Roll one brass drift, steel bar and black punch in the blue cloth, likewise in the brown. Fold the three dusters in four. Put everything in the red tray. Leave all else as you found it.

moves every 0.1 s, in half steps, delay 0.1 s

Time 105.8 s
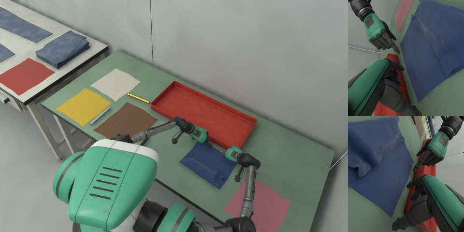C548 R585804448526588539419498558065t515493624i516603625m506544581r490538577l480538577e569756338 L546804477529588537417504556072t515512623i515395624m506457574r490460566l479461560e444751432

Rm500501496r500500498l500501496
Rt501502501i500498501r500501497l500501497 Lt500497501
R500500500t501511502i500488502 Lt500489502i500505502
Rt500516501i500482501 Lt500483501i500511501
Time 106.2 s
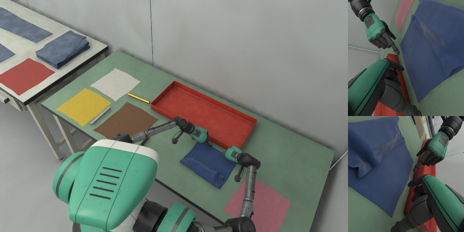C548 R585804448526588539419498558069t515489623i515604624m506544575r490540567l479539560e569756338 L546804477529588537417504556070t515511623i515395624m506457574r490460566l479461560e444751432

Ri500486500 Li500511501
Rt500509500i500490500 Lt500490500i500512500
Rt500511500i500489500 Lt500489500i500512500
Rt500514500i500487500 Lt500486500i500512500
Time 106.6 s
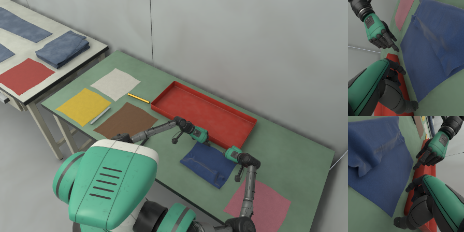C548 R585804448526588539419498558043t515506625i515585625m506544574r490540566l479539560e569756338 L546804477529588537417504556045t515493624i515411625m506457574r490460566l479461560e444751432

Rt500511500i500488500 Lt500487500i500512500
Rt500509500i500493500 Lt500490500i500512500
Rt500508500i500495500 Lt500496500
Rt500501499i500496499 Lt500492498i501510498m500500499r500499499l500500499
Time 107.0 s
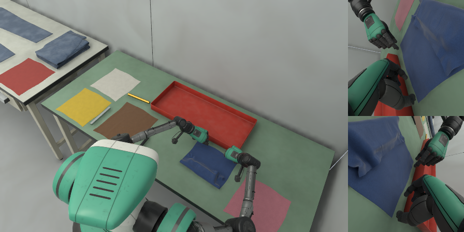C548 R585804448526588539419498558022t515520625i515572625m506543574r490540566l479539560e569756338 L546804477529588537417504556022t515478625i515426626m506457574r490460566l479461560e444751432

Rt501514497i502482496m500500498r500500498l500500498 Lt499500500i500502500m500499500r500499500
Rt500501500i499500500m501500500r500499500l500499500 Lt500499500i500503500
Rt501512498i501491498m500500499r500500499l500500499 Lt501486496i501515496m500500498r500500498l500499498
Rt500496501i499507502m500500501r500500501l500500501 Lt500499500i499501500m500500501r500501500l501500500
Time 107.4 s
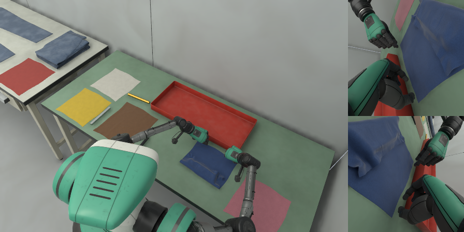C548 R585804448526588539419498558010t515528624i516563624m507543574r490540565l478539559e569756338 L546804477529588537417504556016t515475624i516432625m506456574r490459566l479461559e444751432

Lt501492499i501506499m500500499r500500499
Rt499494501 Lt499507502i499492502m500500501r500500501l500500501
R500500500
R500502500 L500500500
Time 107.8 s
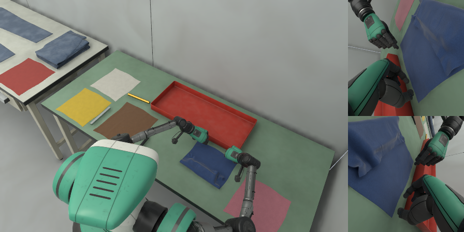C548 R585804448526588539419498558015t515526624i516567625m506543574r490540566l478539560e569756338 L546804477529588537417504556010t515471624i516435625m506457574r490460565l479461559e444751432

L500502500
R498502499
R498502499 L498502499
R500504500 L498502499
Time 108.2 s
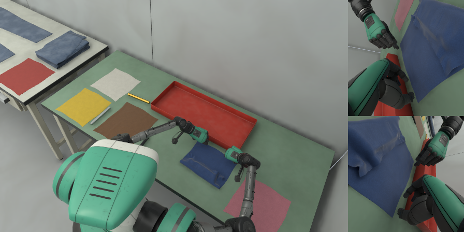C548 R585805448526588539419498558015t515525624i516568626m506543574r490540566l478539560e569756339 L546805477529588537417504556016t515475624i515432625m506457574r490460566l479461559e444752432

L498504499
R500502500
R500502500 L500502500
L500502500
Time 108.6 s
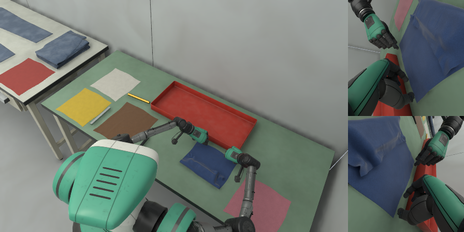C548 R585805448526588539419498558015t515525624i515568626m506543574r490540566l478539560e569757339 L546805477529588537417504556016t515475624i515432625m506457574r490460566l479461559e444752432

R500502500 L500502500
R500502500 L500502500
R498504499 L500502500
L498502499
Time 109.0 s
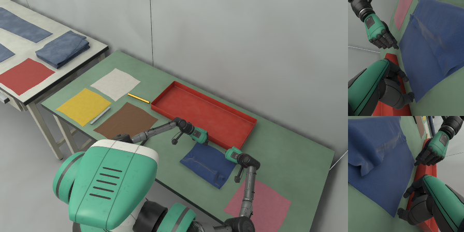C548 R585806448526588539419498558015t515525624i515568626m506543574r490540566l478539560e568757339 L546806477529588537417504556016t515475624i515432625m506457574r490460566l479461559e444752432

R500502500 L498502499
R500502500 L499502502
R500502500 L500502500
R501502498 L500502500
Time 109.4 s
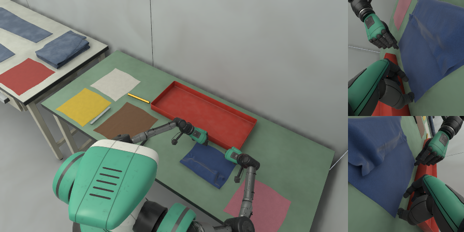C548 R585807448526588539419498558015t515525624i515568626m506543574r490540566l478539560e568757339 L546807477529588537417504556016t515475624i515432625m506457574r490460566l479461559e444752431

R501502498
Re504494499
hold
hold
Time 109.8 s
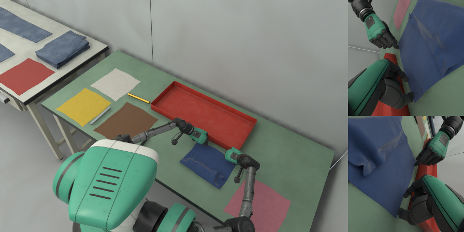C548 R585807448526588539419498558015t515525624i516568626m506543574r490540566l478539560e568757339 L546807477529588537417504556016t515475624i515432625m506457574r490460566l479461559e444752431

hold
R500504500 L500504500
R500508500 L500508500
R500510500501500503500 L499510502
R500510500501498503500 L501508503
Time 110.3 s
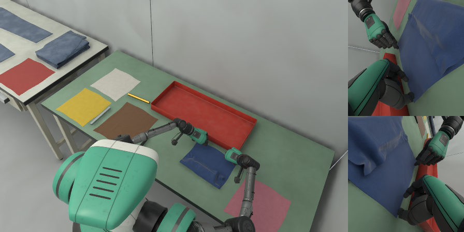C548 R585808448526588539419498558015t515525624i516568626m506543574r490540566l478539560e568757339 L546808477529588537417504556016t515475624i515432625m506457574r490460566l479461559e445752431

R500510500501498503500 L502508501
R502510501502498501500 L502510501
Lt501500500
R501508503
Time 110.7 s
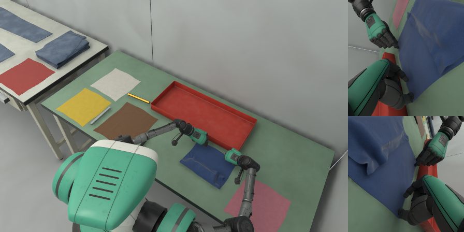C548 R585809448524588540418496557015t514525624i516568626m506543574r490540566l478539560e568757339 L546809478529588537417504556016t513475624i515432625m506457574r490460566l479461559e446752430

R501508503499500502500 Lt503500500
Rt502499501 L499508502t503500501
Rt503500501 Lt504499501
hold
Rt503502501i500497500 Lt503497500i500502500
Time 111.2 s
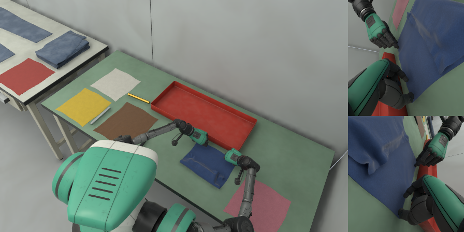C548 R585809448524588541418496557015t513526624i516568626m506543574r490540566l478539560e568758340 L546809478529588537417504556015t513474624i515432625m506457574r490460566l479461559e446752430

R499508504t502505500i500495500 L502510501t502494500i500504500
R496508505t502506500i500495500 L505510497i500504500
R494508506t502507500i500494500 L508508496t502494500i500504500
R494508506i500495500 L508508496t503494500i500504500
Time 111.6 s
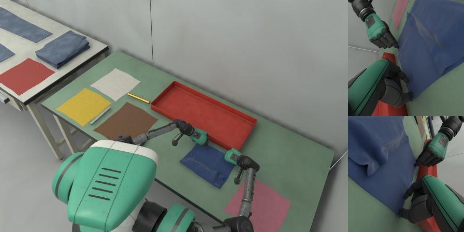C548 R584810448524588541418496557009t512529625i516563626m506543574r490540566l478539560e568758340 L547809477529588537417504556011t512472625i515435625m506457574r490460566l479461559e446752430

R494508506t503507500i501494500 L506508496t503494500i500504500
R494508506t503507500i501494500 L506508494t503493500i500505500
R494508504t503507499i501495500 L508508494t503493499i500505500
R494508504t502507500i500495500 L508508494t504493499i501505500
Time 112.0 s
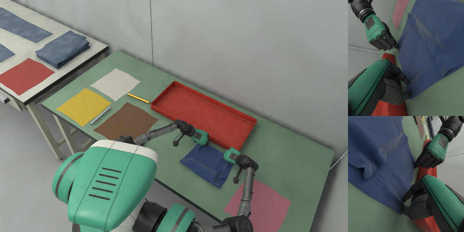C548 R583809450524588541418496557000t513535625i516555626m506543574r490540566l478539560e567758340 L548809477529588537417504556003t512467625i516441625m506457574r490460566l479461559e447752430

Rt502506499i501495499 Lt503494500i500505500
Rt502506500i501495499 Li500504500
Rt502508499 Lt502495500i501504500
Ri501497499 Lt502493499i501505499
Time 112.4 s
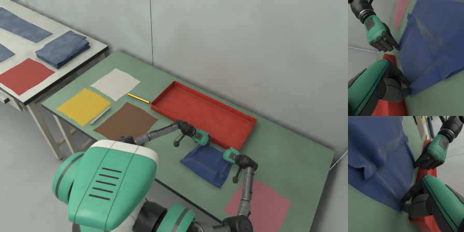C548 R583809450524588541418496557000t513538625i517553626m506543574r490540566l478539560e567758341 L549809476529588537417504556000t513462625i516446626m506457574r490460566l479461559e448752429

Rt503518494i502484494m500500499r500500499l501500499 Lt502492500i501506499
Rt505532485i505470485m500500497r500500497l501500497 Lt502494499i500503499
Rt508543476i509461475 Lt504481493i503518493m500500499r500500499l500500499
Rm500500497r500500497l501500497 Lt506465485i507533483m500500497r500500497l501500497
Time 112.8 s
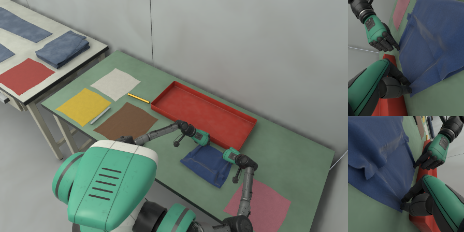C548 R583810450524588541418496557000t512540625i517551625m506544572r490540564l479539558e567758340 L549809476529588537417504556000t512460626i516447626m506457574r490460566l478461559e448752429

Rm500500497r500500497 Lt508455476i509541474
Rm500500497r500500497l500500498 L497508501m500500497r500500497l501499497
R500504500m500500497r500500497l500500498 L497504501t508455476m500500497r500500497
R499498497m500500497r500500497l500500498 L498498499m500500497r500500497l500500498e489498509
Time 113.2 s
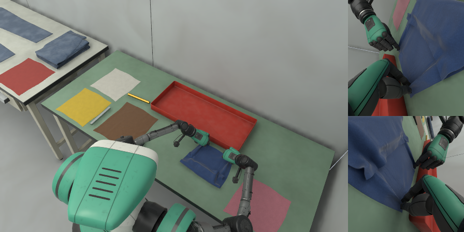C548 R582810450524588541418496557000t513540625i517551625m506544568r490540561l479539555e567758341 L549809476529588537417504556000t512460626i517448626m506457570r490460562l479460556e448752429

R497488497m500500497l500501498 L497490497m500500497r500500497l500500498e484498511
R496478494t507541477i508463476m500500497r500501498l500501498 L496480494t508456477i509539475m500500497l500500498e479498512
R494468492t506534484i506469483m500500497r500501498l500501498 L492468491t507463483i507533482m500500497r500499497l500499498e477498513
R491464489t505526489i504477489m500500497r500501498l500501498 L491462489t505471489i505525488m500500497l500499498
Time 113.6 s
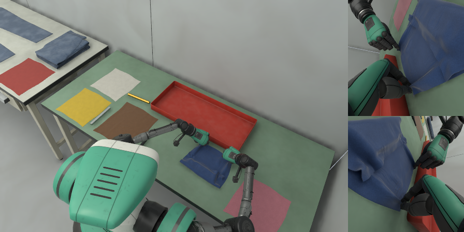C548 R582807449524588540418496557000t513540625i517551625m506544564r490540558l479540552e568758339 L548806475529588537417504556000t512460626i517448626m506456566r491460559l479460553e445752431

R489458488t504522491i503480491m500501498 L489458488t505475491i504522490m500500497r499499498l500499498
R488454485r499501499l500501499 L488456485m500499498
R487452483m500501500r499502500 L485452482r499499499l500499499
R484452480 L482452479m500499499r500498499
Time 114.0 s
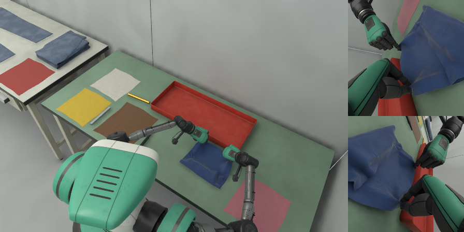C548 R580798446524588541418496557000t513540625i518551626m506545562r490541556l478542551e570755335 L546798473529588537417504556000t512460626i517448626m506456563r490459556l478459551e439751435

R480454477r500502500 L481454475
R478456471 L480456472
R477460469 L476460471
R475464468 L474464470
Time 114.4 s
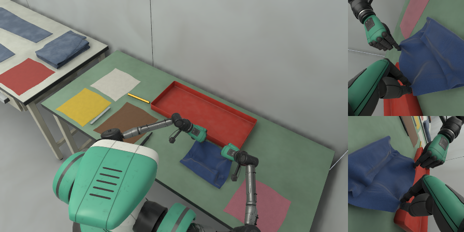C548 R576789441524588541418496557000t513540625i518551626m506545562r490543556l478542550e573753329 L542789468529588537417504556000t512460626i517448626m506455562r490457556l478458551e432750438

R473470468 L472470465500500500500
R472478465501500498500e512480460 L470476463
R469482462503500499500 L469482460503500499500
R467482459503500499500 L467484459e456498506
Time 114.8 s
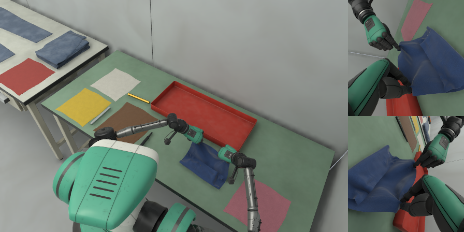C548 R570783435525588541418496557000t513540625i518551626m506545562r490543556l478542550e575749322 L536783461530588537417504556000t512460626i517448626m506455562r490457556l478458551e424750440

R466486457503498499500 L466486457503500499500
R466490457 L466488457i504523490
R466496457503500499500 L466498457503502499500i504522490
R467502459503500497500 L467502459503500497500
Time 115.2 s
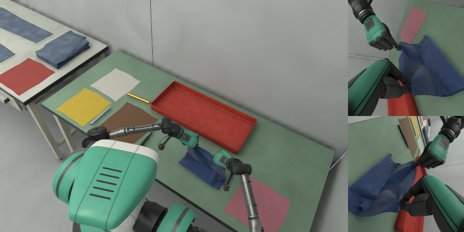C548 R564781426525587543418496557000t513540625i518551626m506545562r490543556l478542550e576745312 L530780452531587539417504556000t512460626i516448626m506455562r490457556l478458551e415750441

R465510459504500495500 L467510459504500495500
R465518459506500496500 L466516457504500495500
R467524459505500497500 L467522459505500497500
R471526461505500497500 L469526460505500497500
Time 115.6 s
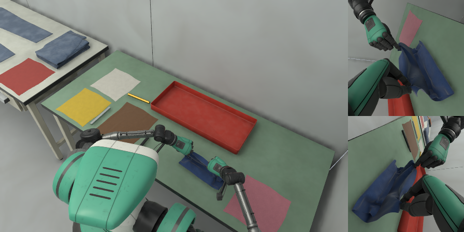C548 R557783418528584546418496557000t513540625i518551626m506545562r490543556l478542550e577739302 L523782444534584542417505556000t512460626i516447626m506455562r490457556l478458551e407753439

R472530465506500496500 L472530463506500496500
R473534468506498496500 L473534468506500496500
R474540470506498496500 L476538471506500496500
R478542471506500496500 L479544474506500496500
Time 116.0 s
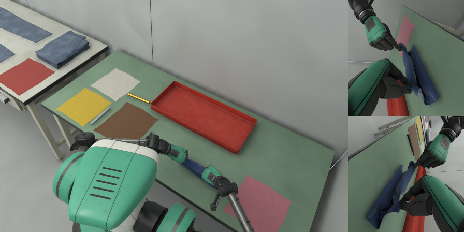C548 R551789411530582549418496557000t513540625i518551626m506545562r490543556l478542550e576733295 L517789437536582545417505556000t512460626i516447626m506455562r490457556l478458551e399756436

R482546477506500496500 L482548477506500496500
R486548480506500496500 L484548480506500496500
R488546485504500495500 L487544483506500496500
R489540488503500497500 L489540488
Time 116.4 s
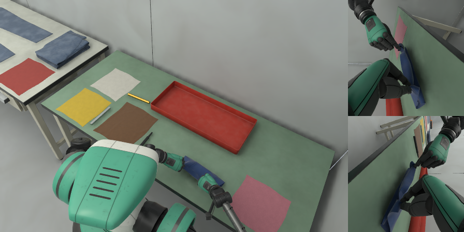C548 R548799406533578552418497557000t513540625i518551626m506545562r490543556l478542550e575732293 L514798432538579549418505557000t512460626i516447626m506455562r490457556l478458551e394761432

R492534491 L492536491503500499500
R494530492503500499500 L496532494503500499500
R497526495 L497524495
R499518497501500498500 L499518497501500498500
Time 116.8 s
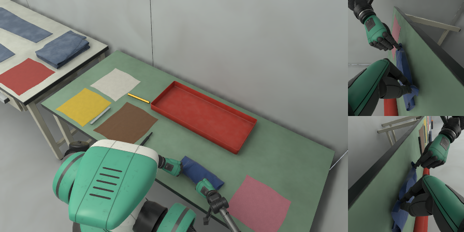C548 R546805404534577554418497556000t513540625i518551626m506545562r490543556l478542550e574735292 L513805431540577550418505557000t512460626i516447626m506455562r490457556l478458551e391764429

R498510499 L499510497
hold
L500500500
hold
L500500500
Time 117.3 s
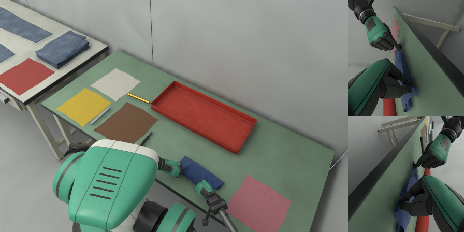C548 R546807404534577554417497556000t513540625i518551626m506545562r490543556l478542550e574737292 L512807430540577550418506557000t512460626i516447626m506455562r490457556l478458551e391765428

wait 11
R501500496t504521492i502481492l500500501 L496500501t505476492i504522491m500500501
R502502494t503512495i500491496m500499503r500499502l501499502 L494500500t504486495i502512495m500501503r500501502l501501502
R502502494t503495499i498508500m500500507r500498506l501498505 L494500500t504504498i500494499m500500507r500501504l501501503
R504500495t503486499i498520501m500499510l500499505 L494500500t503515499i498484500m500501510r500502508l501502507
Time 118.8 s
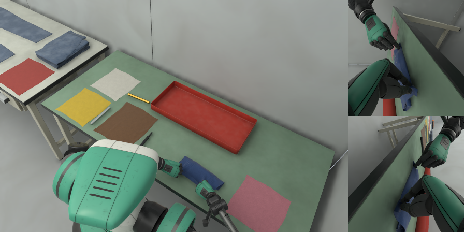C548 R546808404534577554417497556000t512538625i517550625m506544564r490543557l478541552e574736292 L512807430540577550418506557000t512461626i516447626m506456564r490458557l478459552e390765428

R504500493t504485499i498523500m500499508l500499504 L493502502t503516499i498482500m500501508l500501504
R503500492t501489500i499513499m500499504r500500502 L493502502m500501504r500500504
R502500494t500496500i500503499m500500502r500500502l500500502 L494500500t500504500i500496500m500500502r500500502l500500502
R504500495i500498500r500500502 L494500500r500500502
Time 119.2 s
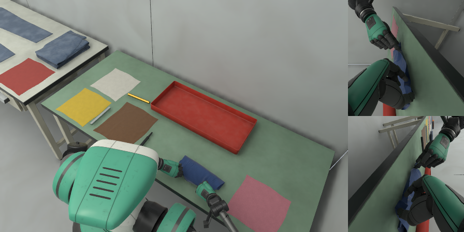C548 R547808402534577554417497556018t516524624i515571625m506543573r490541563l478540557e574735291 L510808431540577550418506557018t515476624i515430626m506457574r490459564l478460557e389764428

Rr500500502l500500502 L496500501i500501500
Rl501500501
Rr500499501 Ll500501501
Rr500499501l501499501
Rt500497500i500503500 Lt500502500i500498500
R498496499t500491500i500509500 L498496499t500507500i500493500
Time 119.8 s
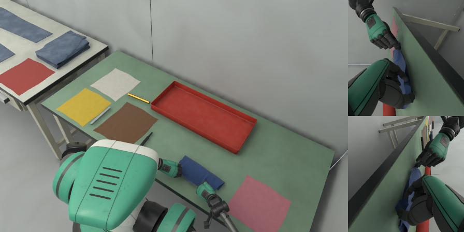C548 R548808402534577554417497556017t515524624i515569626m506543574r490541565l479539559e574734291 L510808431540577550418506557018t515476625i515430626m506457574r490459566l478461559e388764427

R499490497t500486500i500514500 L498490499t500513500i500488500
R499486496t500483500i500516500 L498486499t500512500i500488500
R501482496t500483500i500517500 L499482497
R501480496t500486500i500513500 L497480497
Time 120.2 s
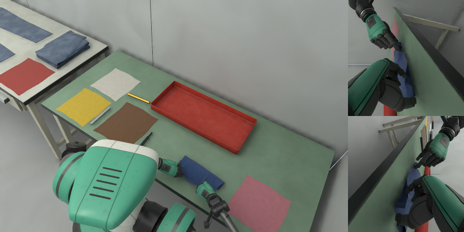C548 R548806401534577554418497557038t515510624i515584626m506543574r490540566l479539560e574732291 L509806431540577550418506557035t515487625i515419626m506457575r490459566l478461559e388763428

R501476496500502500500t500492500 L494476498
R500476500501506504500 L492474504497500503500
R499476504499514510500 L491474508492500506500
R499476510495520515500 L489474515489500509500
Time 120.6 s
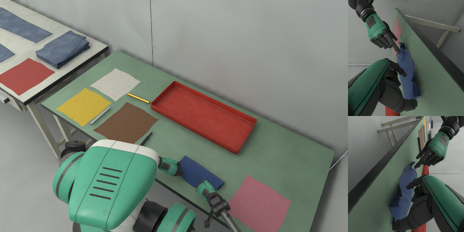C548 R548802401535577553419497558058t515497624i515597626m506543574r490540566l479539560e575728290 L508802430539577550418506557039t515490625i515416626m506457575r490459566l478461559e387761429

R499476515494524517500 L484474522486500510500
R499476521494526519500 L478474528485500512500
R500476525495526520500 L472476533485500512500
R498476531495526520500 L468478538485500512500
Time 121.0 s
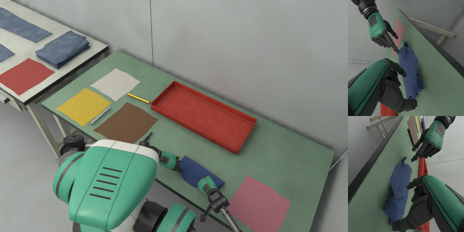C548 R548798403533583545430490570058t515497624i515597626m506543574r490540566l479539560e575730291 L505797434534584543417505556039t515490625i515416626m506457575r490459566l478461559e386755433

R498480531494526517500 L467478542485498512500
R497482533494524517500 L466480543486498510500
R499482535494524517500 L466482543486500510500
R499484535495526520500 L466484545485500512500
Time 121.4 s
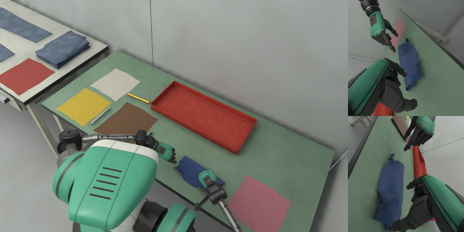C548 R547794409529589536445485582058t515497624i515597626m506543574r490540566l479539560e574739294 L498792442527590534416504555039t515490625i515416626m506457575r490459566l478461559e383749435

R495488532495526520500 L466484543485500512500
R497492528494526519500 L468486540485500512500
R497492527494526517500 L471488537486500510500
R498496525495530515500 L475490532489500509500e502484507
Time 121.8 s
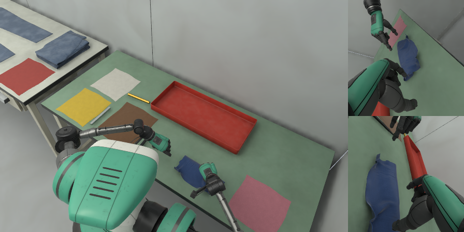C548 R546791416522594527463482591058t515497624i515597626m506543574r490540566l479539560e572750301 L491789451520595525416503554039t515490625i515416626m506457575r490459566l478461559e382745436

R496498524496534513500 L477494530490498509500
R495500521496534511500 L478494528491500508500
R493498521496534511500 L476496526491500508500
R494500519496536511500 L478494526494500506500
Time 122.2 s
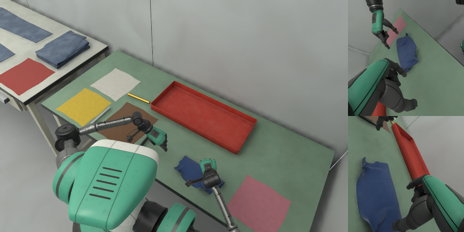C548 R545791420518596519486483598058t515497624i515597626m506543574r490540566l479539560e568760308 L486788457514598517416502554039t515490625i515416626m506457575r490459566l478461559e382743437

R494500519494536511500 L478494526494500506500
R495502520494536511500 L478494526492500506500
R493500521494536511500 L478496526492500506500
R494502519494536511500 L481496525492500506500
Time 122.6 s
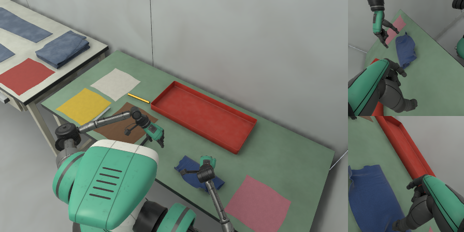C548 R544791424514598512512487598058t515497624i515597626m506543574r490540566l479539560e563768317 L481787462510599512416502554039t515490625i515416626m506457575r490459566l478461559e382742437

R494502519494536511500 L482496523493500508500
R494504517497536509500 L482496523493500508500
R492504516497534509500 L482498521494500506500
R493506515495530509500 L483498520492500506500
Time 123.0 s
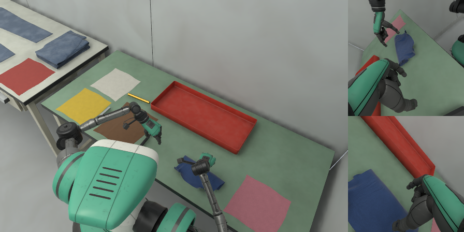C548 R542792428508600505537492592058t515497624i515597626m506543574r490540566l479539560e557773326 L477786467505600506416501554039t515490625i515416626m506457575r490459566l478461559e384742438

R494504513495528509500 L486498516494500504500
R497504509497524508500 L489498513494500504500
R497504508498520506500 L492498512
R498502506499514504500 L493498508497500503500
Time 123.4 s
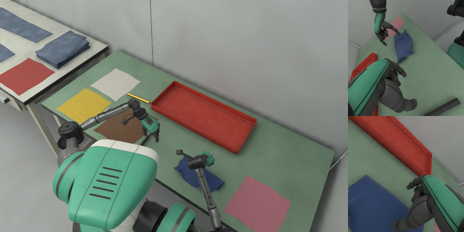C548 R541793431502600501556498583058t515497624i515597626m506543574r490540566l479539560e552776334 L474786470502600502416501554039t515490625i515416626m506457575r490459566l478461559e386741439

R497502503499510504500 L494500506
R499500502499506502500
hold
R500500500
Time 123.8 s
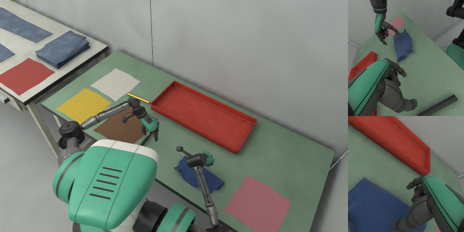C548 R541793431500600500562500578058t515497624i515597626m506543574r490540566l479539560e551777336 L473786471500600500416500554039t515490625i515416626m506457575r490459566l478461559e386741439

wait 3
Rm500500501
Rt500498500i501503500m499501512r500500503l500500501
Rt500495499i504506499m498512532r499501525l501498514
Rt500493499i505507499m498541546r496526550l499510538
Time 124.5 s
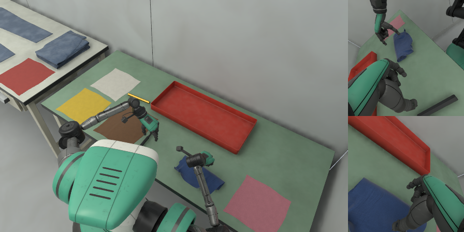C548 R541794431500600500562500578061t515495624i516599626m506543583r490540569l479538561e551777336 L473786471500600500416500554039t515490625i515416626m506457575r490459566l478461559e386741439

Rt500493499i504505499m499554536r496553550l495542545
Ri502503499m500543515r498562526l491561527
Rm500525502r501535505l493551503
Rm500512499r501516498l499522495
